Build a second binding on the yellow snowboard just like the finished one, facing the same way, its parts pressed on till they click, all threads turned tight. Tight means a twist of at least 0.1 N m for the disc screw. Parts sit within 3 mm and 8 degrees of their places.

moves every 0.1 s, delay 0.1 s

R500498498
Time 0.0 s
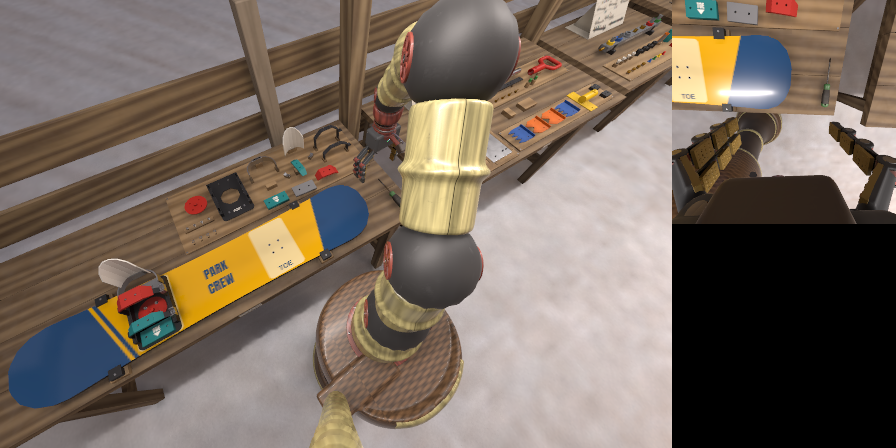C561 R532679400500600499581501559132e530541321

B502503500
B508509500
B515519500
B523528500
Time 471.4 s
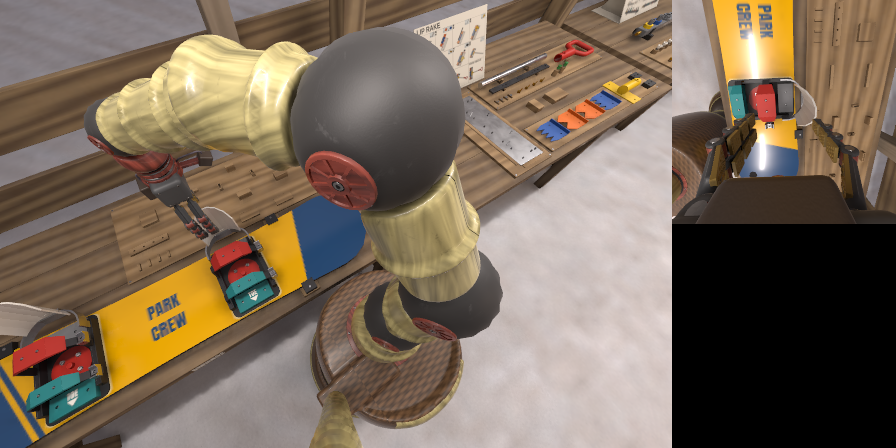C561 R417641333497600504447495585090e506532286

hold
hold
hold
hold
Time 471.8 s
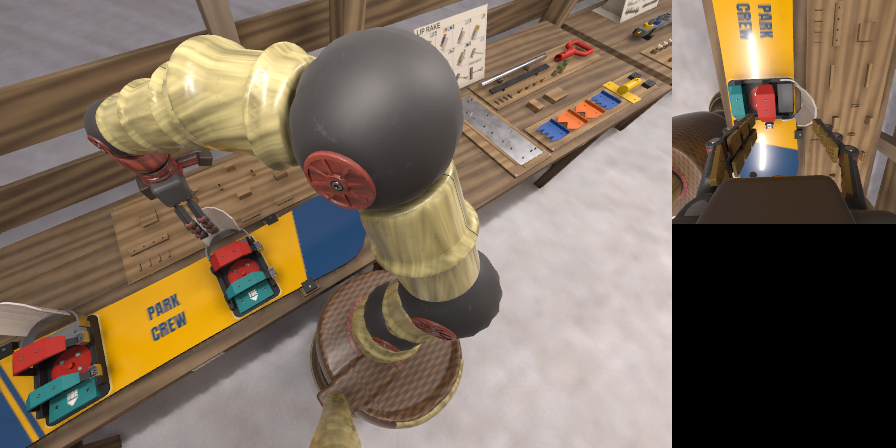C561 R417641333497600504447495585091e506532286

hold
hold
hold
hold
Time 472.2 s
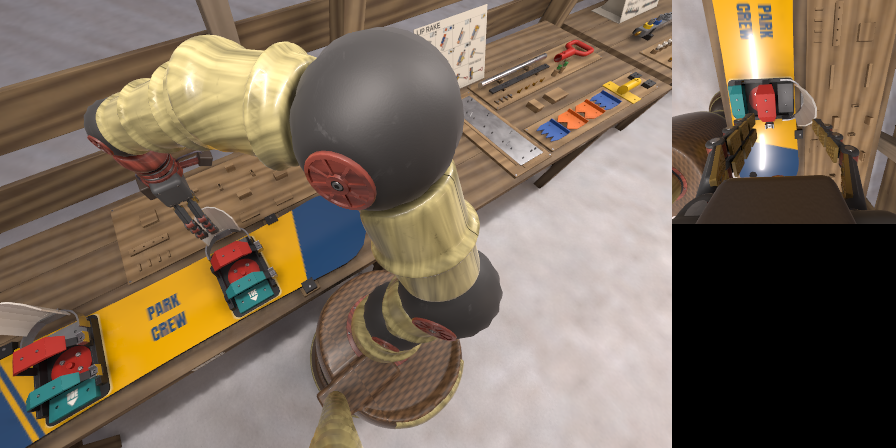C561 R417641333497600504447495585090e506532286

hold
hold
hold
hold
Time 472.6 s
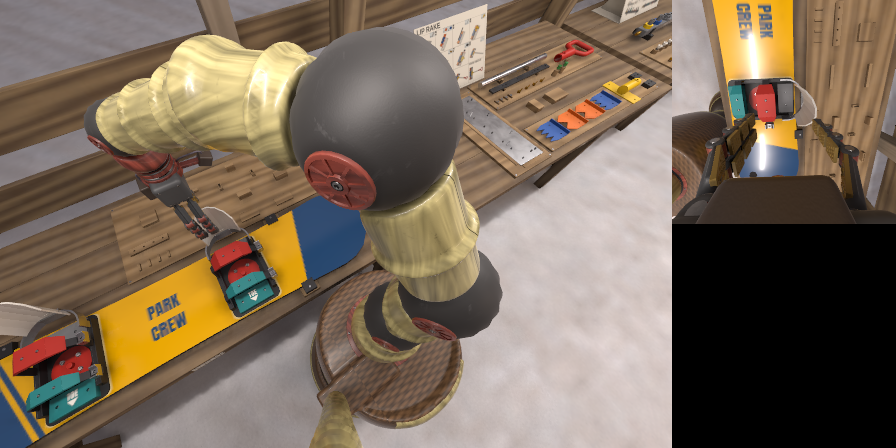C561 R417641333497600504447495585090e506532286

done
